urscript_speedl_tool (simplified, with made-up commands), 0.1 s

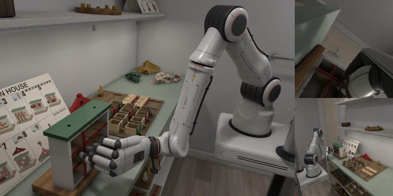R -160 430 577, -97 -2 25, -25 -8 -97, 0, tips 22 57 176, 23 77 178, 9 64 89, -15 61 80, -31 59 72. Base. Camera 1427, 3 38 92, 100 -7 0

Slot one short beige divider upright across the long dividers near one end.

speedl(in_tool([0.000, 0.005, 0.024, 0.00, 0.00, 0.00]), a=5)
rq_move(255)
set_thumb([0.000, 0.000, 0.000])
set_index([0.000, 0.000, 0.000])
set_middle([0.000, 0.000, 0.000])
set_ring([0.000, 0.000, 0.000])
set_little([0.000, 0.000, 0.000])
set_base([0.000, 0.000, 0.00])
